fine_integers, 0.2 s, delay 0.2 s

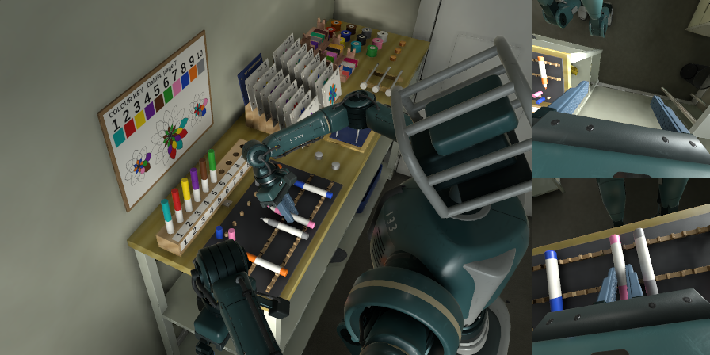R 403 -142 23, -52 0 -85, 0 100 1, 16. L 295 343 258, 0 0 -100, 0 100 0, 110. Base. Camera 61 661 1022, 33 -63 -70, -88 -47 0
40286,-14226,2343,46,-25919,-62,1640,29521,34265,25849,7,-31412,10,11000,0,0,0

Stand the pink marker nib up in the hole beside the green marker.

44255,-15445,7589,89,-30524,-127,0,29493,34248,25887,4,-31416,2,11000,-16,-24,-1
